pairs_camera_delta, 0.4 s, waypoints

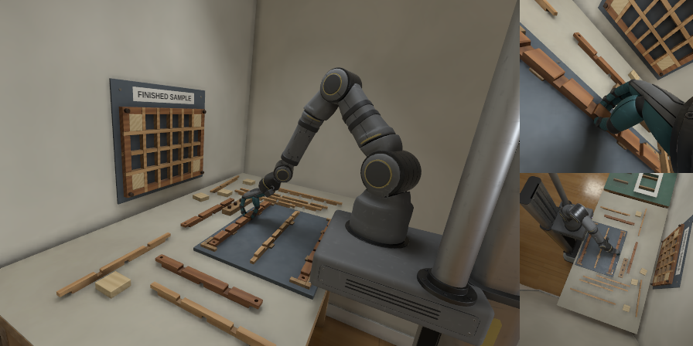R -41 153 934, -12 96 24, -88 -21 42, 17, tips 12 24 104, 19 53 105, 5 54 105. Base. Camera 1236, 9 -96 -27

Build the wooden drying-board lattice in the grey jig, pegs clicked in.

position x=-10 y=+0 z=+6 rotation rx=-1.4 ry=-0.4 rz=+0.8 grip=-15 thumb thumb_x=+2 thumb_y=+15 thumb_z=-5 index index_x=-1 index_y=-10 index_z=-3 middle middle_x=+0 middle_y=-6 middle_z=-2 | base forward=+0 left=+0 turn_left=+0.0
